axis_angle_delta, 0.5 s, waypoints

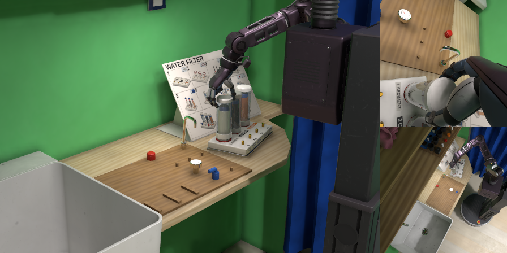R 457 -193 178, -12 -29 -95, 58 75 -30, 51, tips 12 6 104, 21 70 105, 5 71 105, -8 34 50, -17 34 45. Base. Camera -451 1211 733, 56 -75 -36, -80 -60 0

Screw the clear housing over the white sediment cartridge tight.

position: 0.1 -0.2 0.0; rotation: -0.01 0.00 -1.00 62.6; gripper: 3.7; thumb: 0.1 1.7 -0.2; index: -0.1 -1.2 -0.1; middle: 0.0 -1.1 -0.2; ring: 0.0 0.1 -0.2; little: 0.0 0.0 -0.2
base: 0.0 0.0 0.0
